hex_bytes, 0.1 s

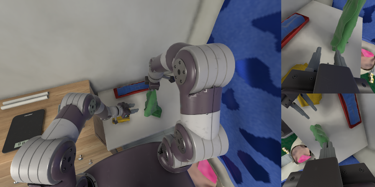R 64 533 451, -4 97 23, -3 -23 97, 2. L -41 706 423, 70 53 48, 56 0 -83, 39. Base. Head -20 52. Camera 828, 0 79 61, 100 0 0

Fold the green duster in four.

800800800800800800FF17ED80E8277CF7FF81C96A800800800800800
